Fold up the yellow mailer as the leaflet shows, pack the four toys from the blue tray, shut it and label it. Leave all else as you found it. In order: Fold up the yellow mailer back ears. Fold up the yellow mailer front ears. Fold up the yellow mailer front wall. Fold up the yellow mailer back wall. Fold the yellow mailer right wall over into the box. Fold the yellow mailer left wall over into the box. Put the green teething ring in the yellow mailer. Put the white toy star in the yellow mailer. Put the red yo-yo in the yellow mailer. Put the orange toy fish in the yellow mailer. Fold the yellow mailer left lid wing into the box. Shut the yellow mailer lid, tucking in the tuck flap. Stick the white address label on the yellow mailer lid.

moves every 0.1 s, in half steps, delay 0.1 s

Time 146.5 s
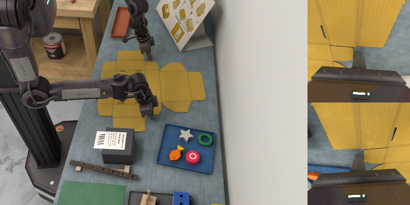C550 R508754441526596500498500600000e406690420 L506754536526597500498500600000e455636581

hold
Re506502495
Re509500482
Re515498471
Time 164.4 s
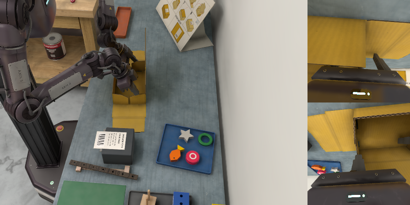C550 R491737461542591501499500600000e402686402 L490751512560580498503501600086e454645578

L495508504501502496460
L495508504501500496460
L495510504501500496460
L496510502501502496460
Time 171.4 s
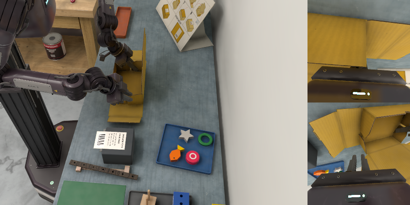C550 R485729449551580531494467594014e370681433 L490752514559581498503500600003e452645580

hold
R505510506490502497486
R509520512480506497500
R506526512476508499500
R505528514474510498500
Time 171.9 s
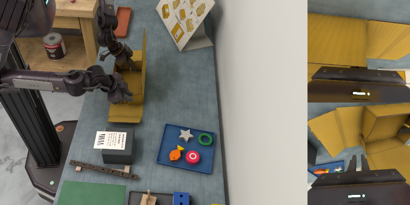C550 R486732450552582524495474597014e369680428 L490752514559581498503500600003e452645580

R505530514471510498500
R504530511471510498500e566522457
R501532516476508499500e560520488
R493534530e538516509
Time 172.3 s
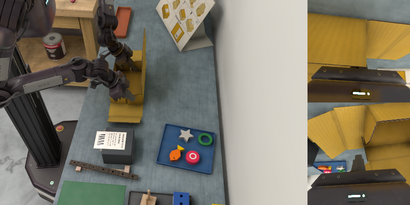C550 R488738454554584504501494600000e378684414 L490752514559581498503500600003e452645580

R490528540
R493512545500502500500
R502502547
R515498547
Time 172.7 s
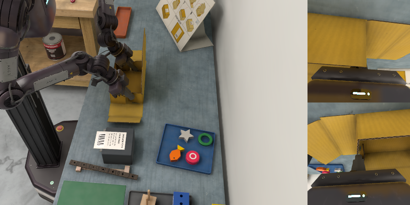C550 R486744462554584498503500600000e384686417 L490752514559581498503500600003e452645580

R526498542
R533500533
R530500520
R516498509
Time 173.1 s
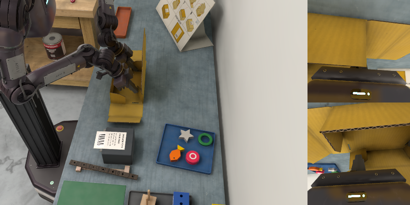C550 R491744471554584498504500600000e392689425 L490752514559581498503500600003e452645580

hold
hold
R487496488
R464490468
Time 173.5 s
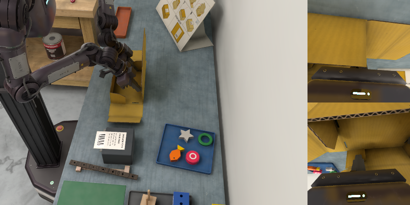C550 R493743472554584498504500600000e394689426 L490752514559581498503500600003e452645580

R456476456
R471456455
R489454469
R497476485
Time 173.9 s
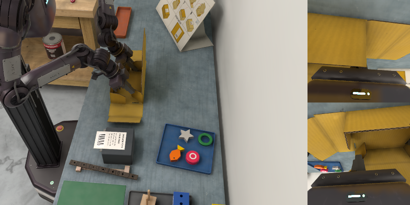C550 R487739465554584498504500600000e386687419 L490752514559581498503500600003e452645580

R500494497
hold
hold
hold
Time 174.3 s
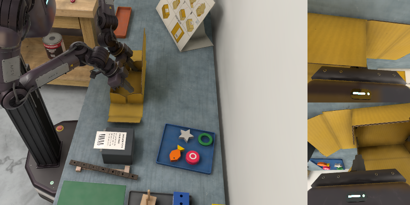C550 R486735462554584498504500600000e386687417 L490752514559581498503500600003e452645580

hold
hold
R483498489500500510500
R465496481500500523500
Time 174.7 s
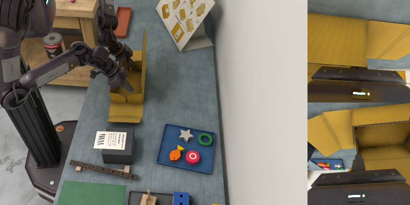C550 R486735462554584498504500600000e386687417 L490752514559581498503500600003e452645580

R457494477501500528500
R456494479501500528500
R456492482502500527500e576502443
R461498483501500526500e594492416
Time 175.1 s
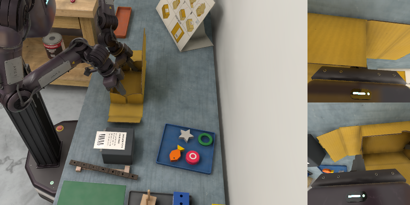C550 R476733458536593499504500600000e390688415 L490752514559581498503500600003e452645580

R478524486499500517500e504496488
R492550497e420502565
R495548516
R503530530
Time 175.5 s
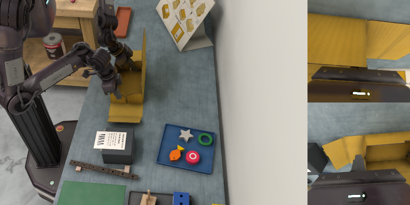C550 R472740456526597499504500600000e392687412 L490752514559581498503500600003e452645580

R508514536
R504504541
R494500544
R483498542e535504497
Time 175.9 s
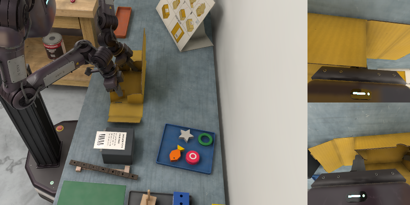C550 R473742465526596499504500600000e393688418 L490752514559581498503500600003e452645580

R475498536e535502484
R475498526e531500479
R483500512e520500487
Re505500496
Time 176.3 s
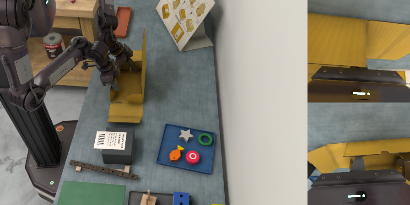C550 R469742472527596499504500600000e400689416 L490752514559581498503500600003e452645580

R497500500
R502498497
R517492481e508496483
R529482462e513494463
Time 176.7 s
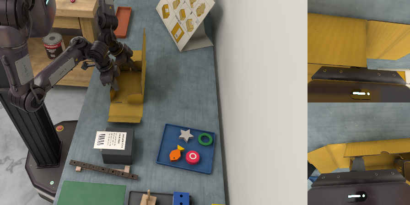C550 R469742471526596499503500600000e401689415 L490752514559581498503500600003e452645580

R526464457e532488439
R513452457e533482430
R515462441504500498500e466488469
R521482423505500496500e388500535
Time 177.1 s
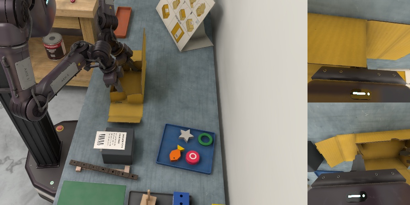C550 R474735463526596499503500600000e406686403 L490752514559581498503500600003e452645580

R521492410506500495500e362500589
R520494407506500495500e385492618
R510500434e437490586
R502502474e483494532
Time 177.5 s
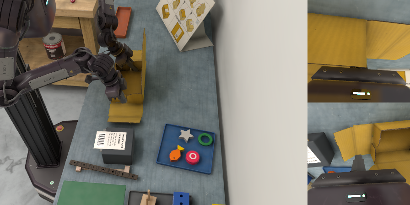C550 R479732443529596504503494600000e381686418 L490752514559581498503500600003e452645580

R502502494e500498503
Re501500498
hold
hold
hold
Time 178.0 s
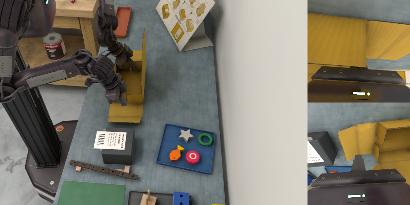C550 R479732442530595504503495600000e379685423 L490752514558581498503500600003e452645580

hold
Re496496482
Re493494470
Re492494474
hold
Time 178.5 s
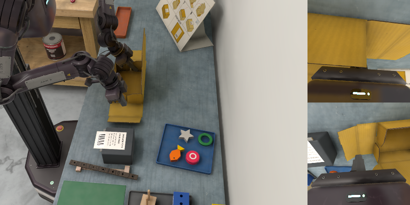C550 R479732442529595504503495600000e378684420 L490752514558581498503500600003e452645580

Re494494478
R500500500500500500500
Re499496484
hold
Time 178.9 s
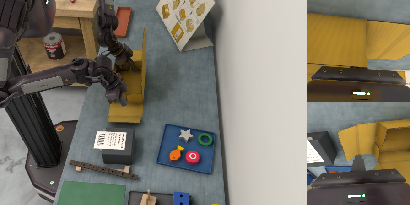C550 R479732442530595504503495600000e377683414 L490752514558581498503500600003e452645580

Re501498488
hold
Re507500490
R498500499
